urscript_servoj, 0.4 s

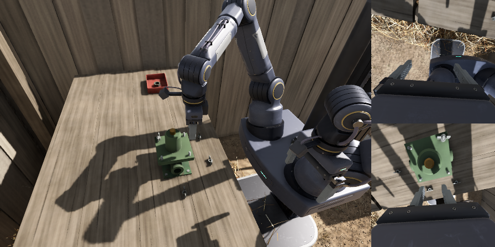R joints -17 28 17 92 -26 75 57, 434 -56 145, 1 -1 -100, -24 -97 0, 44. L joints -32 -23 -6 127 -20 85 30, 220 220 173, 0 0 -100, 0 -100 0, 110. Torso joints 403. Base. Camera 607 440 641, -22 -72 -66, -96 29 0
servoj([-0.2955, 0.4864, 0.3043, 1.5984, -0.4563, 1.3063, 0.9964]) # right
rq_move(154) # right
servoj([-0.5550, -0.3971, -0.1115, 2.2163, -0.3575, 1.4885, 0.5160]) # left
rq_move(0) # left
set_torso([0.403])
set_base([0.000, 0.000, 0.0000])

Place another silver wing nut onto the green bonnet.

servoj([-0.3571, 0.5235, 0.3108, 1.8484, -0.5020, 1.0668, 1.0996]) # right
set_base([0.000, 0.000, 0.0001])
